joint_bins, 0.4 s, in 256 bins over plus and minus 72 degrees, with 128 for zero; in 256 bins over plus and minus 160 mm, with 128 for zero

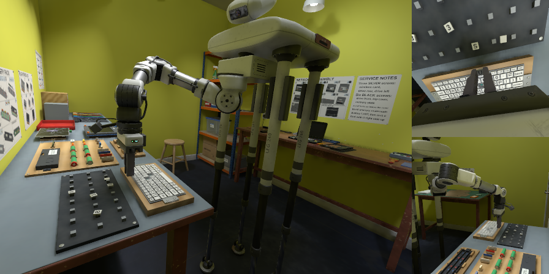R joints 52 110 -103 120 -79 69 -116, 662 40 47, 1 0 -100, -1 -100 0, 14. Torso joints 607. Base. Camera 803 602 284, -59 -78 -21, -81 59 8

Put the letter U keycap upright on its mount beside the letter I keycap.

132 123 129 141 119 130 140 22 128 128 128 128
